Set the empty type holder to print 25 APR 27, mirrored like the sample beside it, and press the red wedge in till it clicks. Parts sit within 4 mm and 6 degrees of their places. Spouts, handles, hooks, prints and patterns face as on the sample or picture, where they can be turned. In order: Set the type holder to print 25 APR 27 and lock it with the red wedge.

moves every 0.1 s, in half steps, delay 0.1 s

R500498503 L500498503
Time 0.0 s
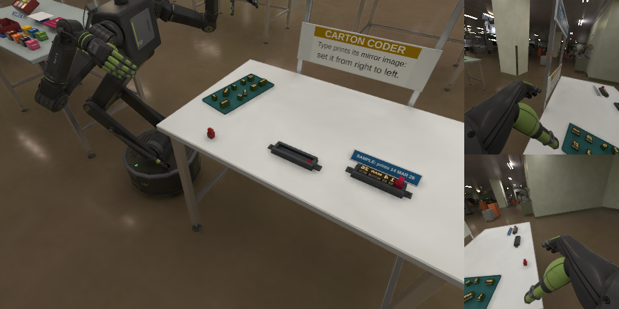C545 R411609471572568516540479411096t515488623i521606624m504606625r487607622l472604602e321644479 L509606599527565429405530491096t515512623i521394624m504394625r487393622l472396602e460647672

B500498500
B500494501
B500488502
B500482503
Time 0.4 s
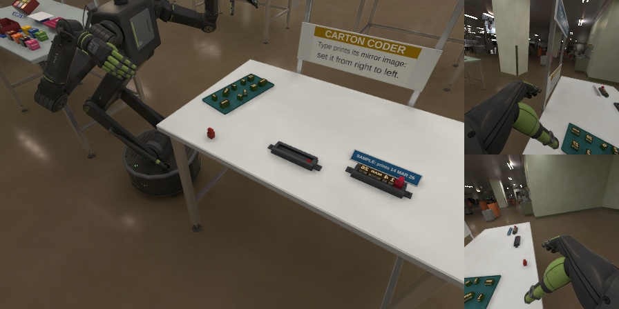C545 R411609469572568516540479411096t515488623i521606624m504606625r487607622l472604602e321644476 L509606598527565429405530491096t515512623i521394624m504394625r487393622l472396602e459646670

B501476504
B501470505
B501465506
B501460506
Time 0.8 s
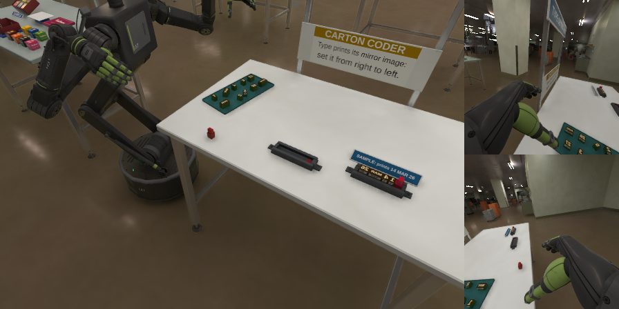C545 R409609457571568517541479411096t515488623i521606624m504606625r487607622l472604602e319644463 L505606587528565429405530490096t515512623i521394624m504394625r487393622l472396602e454646659

B501456507
B501452508
B501448509
B501444509
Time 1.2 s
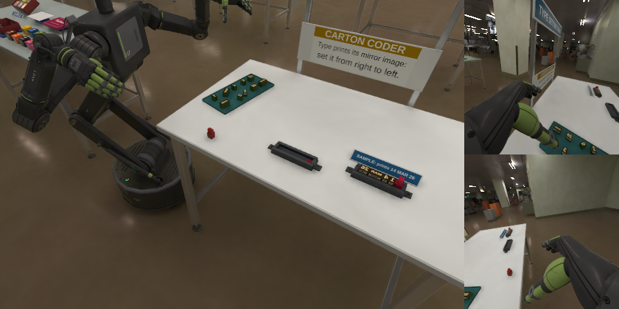C545 R406609438571568519543479412096t515488623i521606624m504606625r487607622l472604602e317644442 L500606570530565430405530487096t515512623i521394624m504394625r487393622l472396602e447646641

B502441509
B502439509
B501438510
L500500500 B501437511
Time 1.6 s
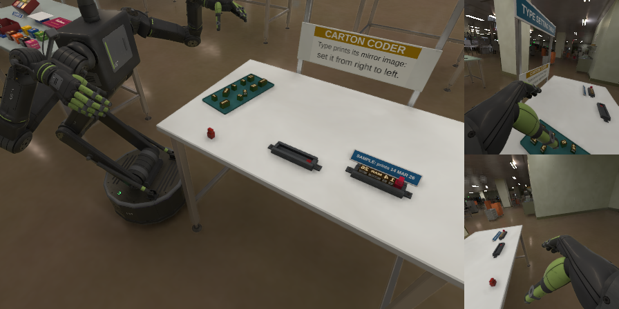C545 R404609413570568521546479414096t515488623i521606624m504606625r487607622l472604602e314644414 L493606548532565431406530485096t515512623i521394624m504394625r487393622l472396602e439646618

B502435511
B502435510
B502436510
B502437510
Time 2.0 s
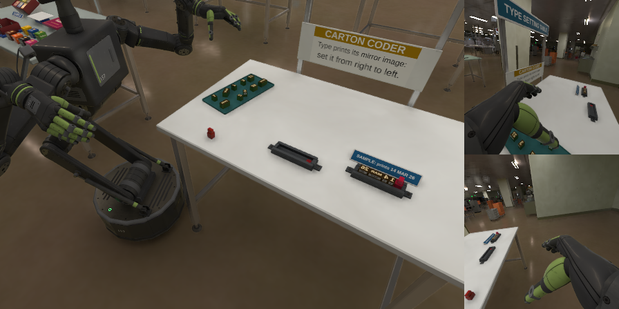C545 R402610386570568523549479415096t515488623i521606624m504606625r487607622l472604602e313644385 L487606524534565432406530482096t515512623i521394624m504394625r487393622l472396602e430647592

B501438510
B501441510
B501443510
B502446509
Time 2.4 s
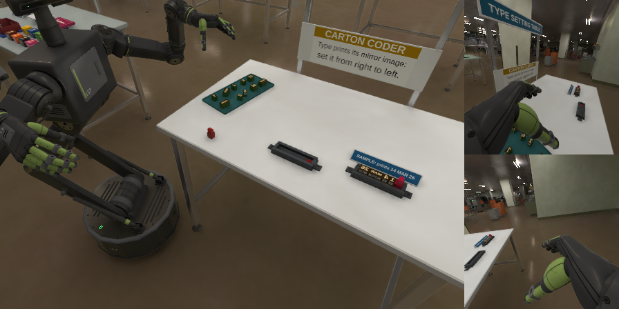C545 R401609362569568526551479417096t515488623i521606624m504606625r487607622l472604602e312644358 L482606502536565433407530479096t515512623i521394624m504394625r487393622l472396602e423647569

B502449508
B501453507
B501458507
B501463506
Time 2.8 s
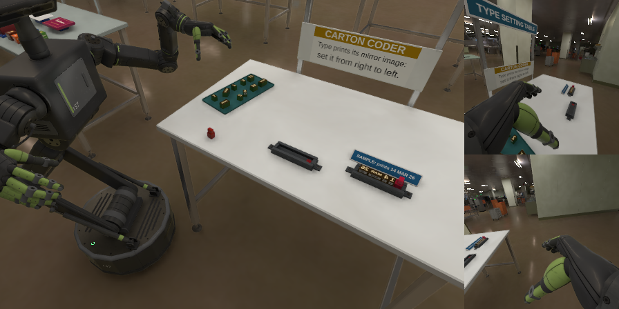C545 R401610342568568527553479418096t515488623i521606624m504606625r487607622l472604602e312644336 L479606484538565434407530477096t515512623i521394624m504394625r487393622l472396602e418647550

B500468505
B500474504
B501479503
B501485502
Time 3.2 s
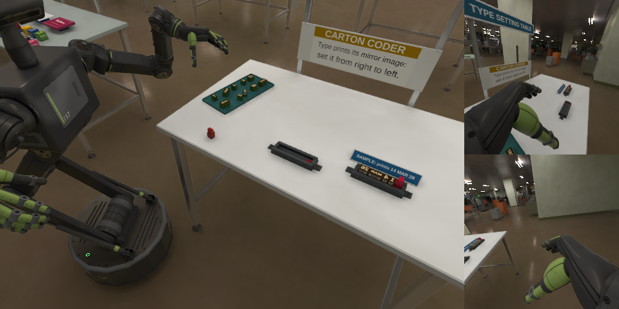C545 R401609331568568528554479419096t515488623i521606624m504606625r487607622l472604602e312644324 L477606474539565435408530475096t515512623i521394624m504394625r487393622l472396602e415647539

B500491502
B500496501
B504496503
B511491506
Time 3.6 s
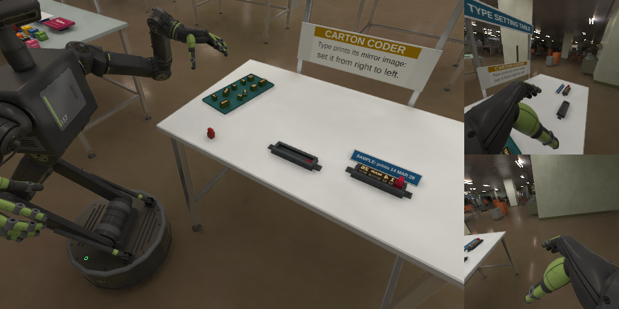C545 R402609329568568528555479419096t515488623i521606624m504606625r487607622l472604602e313644320 L477606473539565435408530475096t515512623i521394624m504394625r487393622l472396602e415647536

B520484511
B528477515
B535471519
B541467522
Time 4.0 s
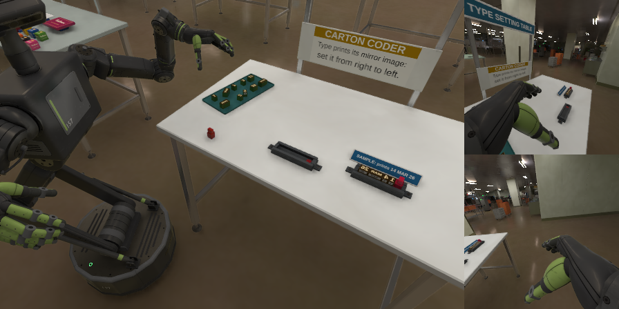C545 R418609322567568531558479421096t515488623i521606624m504606625r487607622l472604602e329644309 L486606468542565437409530471096t515512623i521394624m504394625r487393622l472396602e422647529

B546464525
B549462527
B551460528
B552459529
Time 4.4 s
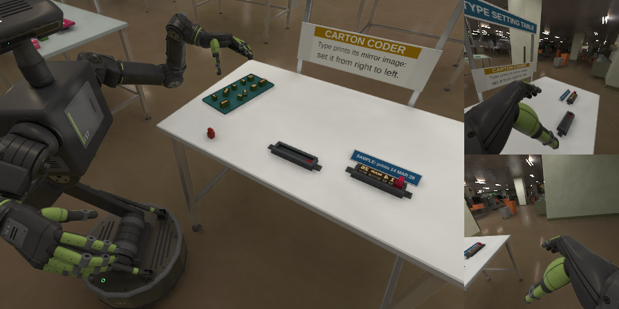C545 R447609309564568537564479426096t515488623i521606624m504606625r487607622l472604602e359644290 L503606461547565440412530463096t515512623i521394624m504394625r487393622l472396602e434647516

B551460528
B549462527
B544465524
B540468522
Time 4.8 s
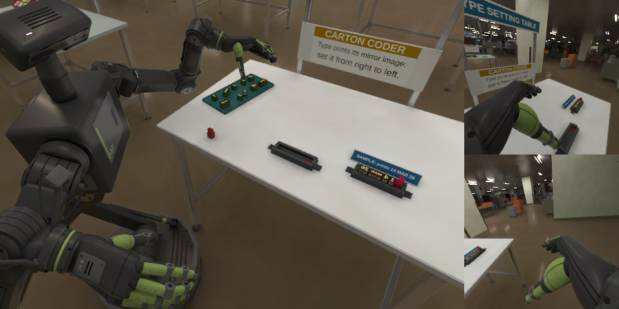C545 R481610299560568542571479433096t515488623i521606624m504606625r487607622l472604602e392644273 L523606455552565445415530456096t515512623i521394624m504394625r487393622l472396602e447647505

B534473519
B527478515
B519484511
B512490507
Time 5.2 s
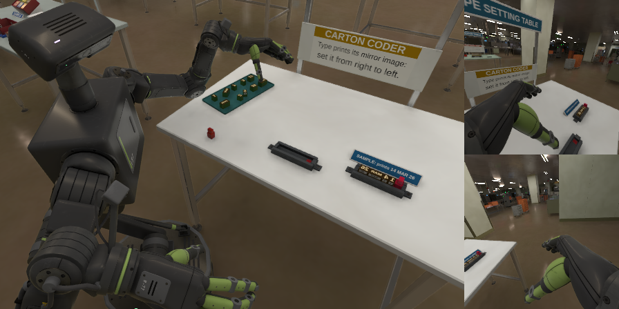C545 R496610295558568545574480436096t515488623i521606624m504606625r487607622l472604602e411644264 L532606453554565447417530452096t515512623i521394624m504394625r487393622l472396602e455647499

hold
hold
hold
hold
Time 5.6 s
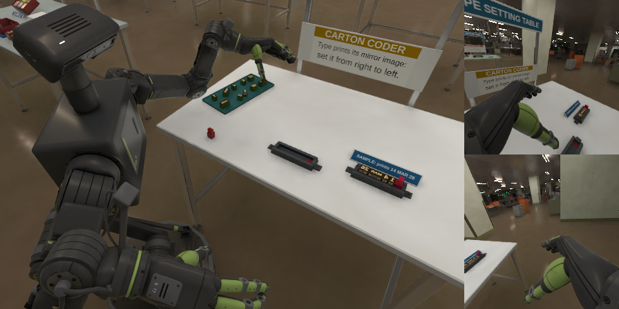C545 R497609295558568545574479436096t515488623i521606624m504606625r487607622l472604602e413644264 L532606453555565447418530452096t515512623i521394624m504394625r487393622l472396602e456647498

hold
hold
hold
hold
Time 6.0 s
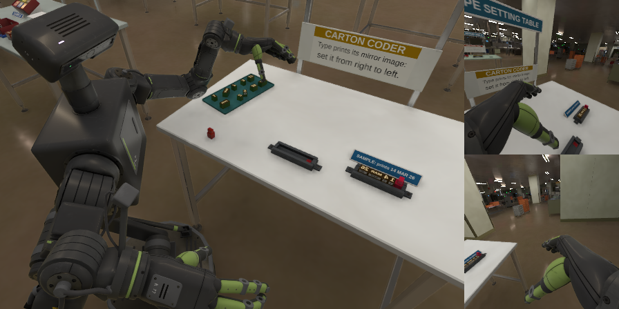C545 R498609295558568545574479436096t515488623i521606624m504606625r487607622l472604602e413644264 L532606453554565447418530452096t515512623i521394624m504394625r487393622l472396602e456647498

hold
Lm500503500
Li498500500m500520498r500513502l500503502
Li496500500m500547483r501546492l502524507
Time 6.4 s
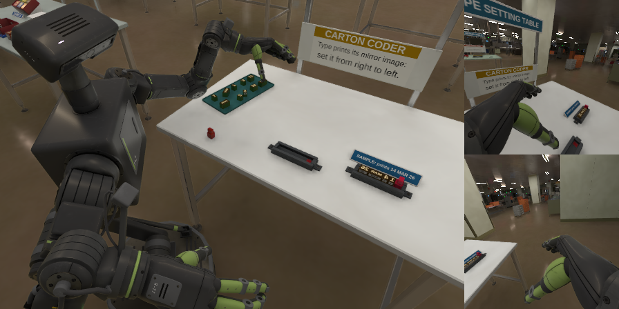C545 R497609295558568545574479436096t515488623i521606624m504606625r487607622l472604602e413644264 L532606453555565447418530452096t515512623i521394624m504400625r487396622l472396603e456647498

Li495500500m502556459r502561468l506556494
Lm502540454r502550450l507561465
Li498500500m502516467r501521456l504539454
Lr501505475l502510464
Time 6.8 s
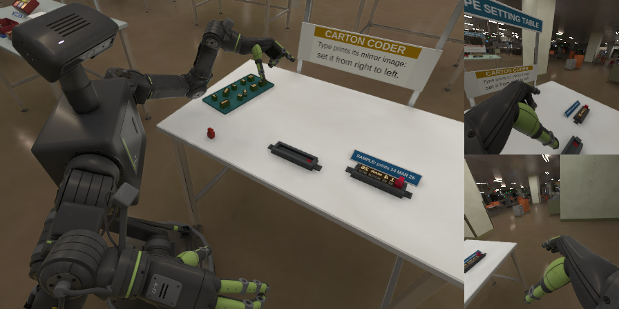C545 R497609295558568545574479436096t515488623i521606624m504606625r487607622l472604602e413644264 L532606453555565447418530452071t515512623i516396624m506456579r490460577l479462575e456647498

Lm500500496l500500488
Lr501500496l501500497
Lm500500499l501500498e489484520
Le475464542
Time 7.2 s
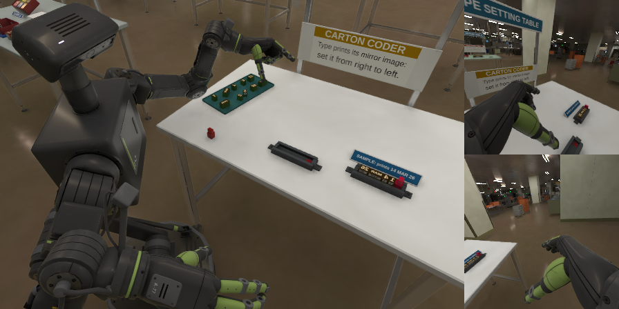C545 R497609295558568545574479436096t515488623i521606624m504606625r487607622l472604602e413644264 L532606452554565447418530452072t515512623i516395624m506456575r490460567l479462562e455645500

Le466450551
Le463448548
L499498501l500499499e465444544
Le467444538
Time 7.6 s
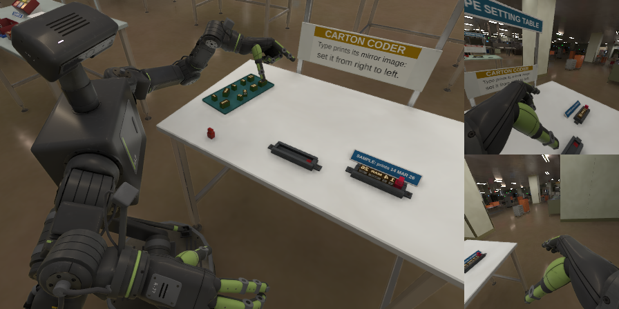C545 R497609295558568545574479436096t515488623i521606624m504606625r487607622l472604602e413644264 L532606453554565447418530452072t515512623i516395624m506456574r490460566l479461560e448634510

Le467444533
Le470446527
Le472446523
Le476454518
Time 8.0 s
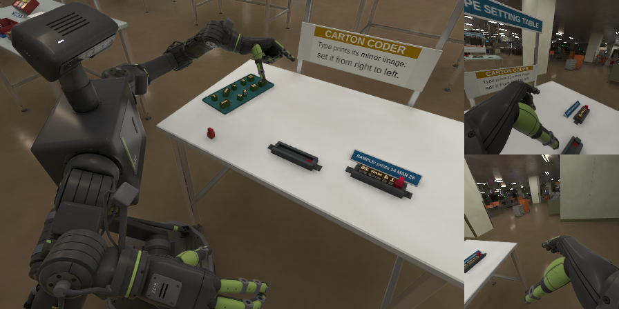C545 R497609295558568545574479436096t515488623i521606624m504606625r487607622l472604602e413644264 L532607452554565447418530452072t515512623i516395624m506456574r490460566l479461560e441622516

L500496503e476452516
Re496498501 Le479456510
Le482458507
Le483462506
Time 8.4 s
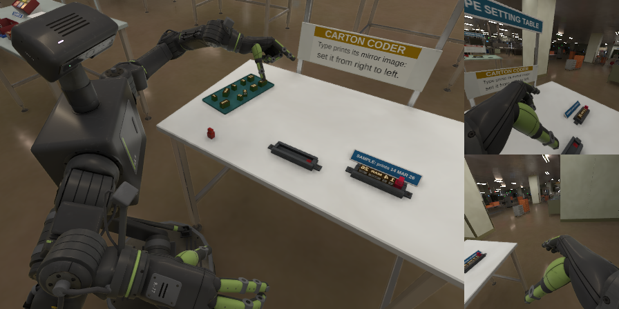C545 R497609295558568545574479436096t515488623i521606624m504606625r487607622l472604602e413644264 L532606453554565447418530452072t515512623i516395624m506456574r490460566l479461560e437612519

Le482456504
Le483460503
Le486462500
Le484466501
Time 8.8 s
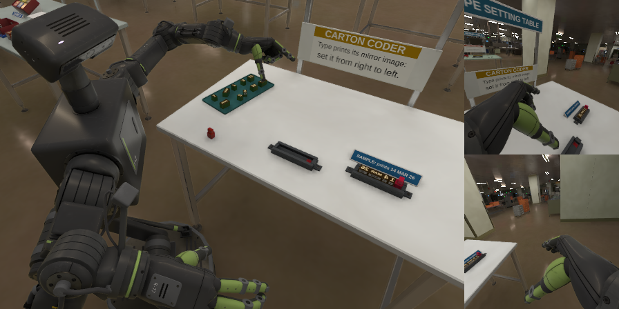C545 R497609295558568545574479436096t515488623i521606624m504606625r487607622l472604602e413644264 L532606453554565447418530452072t515512623i516395624m506456574r490460566l479461560e433603519

hold
hold
L500500503t500499500i500501500
L497506514t500488501i500511501
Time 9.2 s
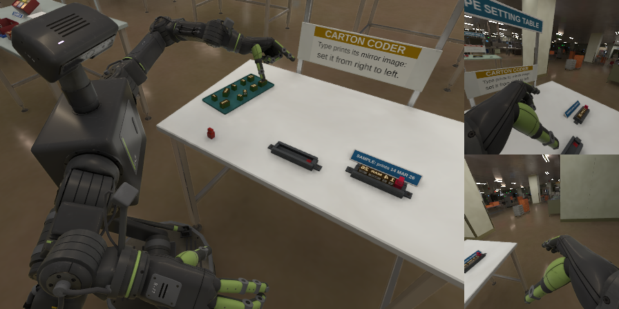C545 R497609295558568545574479436096t515488623i521606624m504606625r487607622l472604602e413644264 L532606453554565447418530452071t515512623i516395624m506456574r490460566l479461560e432601519

L494512528501502499500i500512501
L490522552508508500500t500485501i500515501
L487534575521514501500t500487500i500514500
L486540588531522503500t500487500i500514500
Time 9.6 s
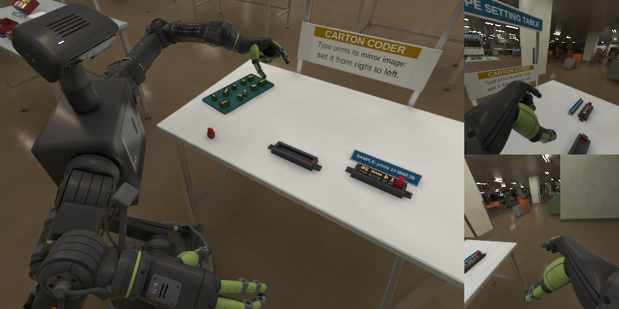C545 R497609295558568545574479436096t515488623i521606624m504606625r487607622l472604602e413644264 L530611464551570450415533459046t515496624i516413625m506456574r490460566l479461560e424605522

L486542591540528503500t500487500i500512500
L486540593544530501500t500488500
L486540591544530501500t500491500i500505500
L486542593545532503500t500498500i499504500
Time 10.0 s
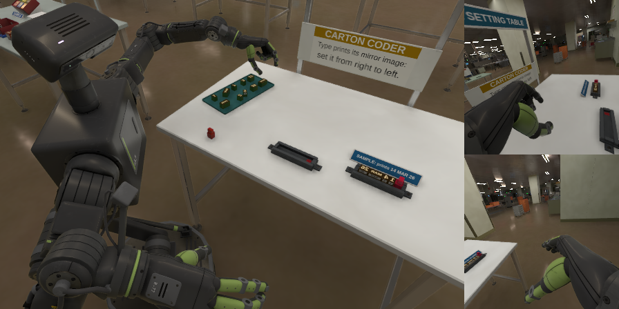C545 R497609295558568545574479436096t515488623i521606624m504606625r487607622l472604602e413644264 L526622487540585466409540494025t515480624i516425625m506456574r490460566l479461560e415609524

L484546598548534503500t500498500
L483546599549534501500t500496499i500506499r500500499
L483546599549534501500t501483496i502517496m500500497r500500497l500500498
L483548599549534501500t500494499i501507499m500500499r500500499l500500499e501498499
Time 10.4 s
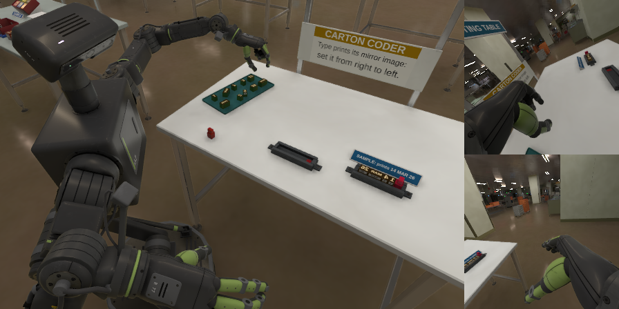C545 R497609295558568545574479436096t515488623i521606624m504606625r487607622l472604602e413644264 L523632507533593487410535526016t515475623i516432624m506456573r490460565l479461559e412611525

L482548598548534503500t500504501i500495501m500500501r500500501l500500501
L482548598551534503500l500500501
L482554598551534503500i499493501
L483552593547532501500
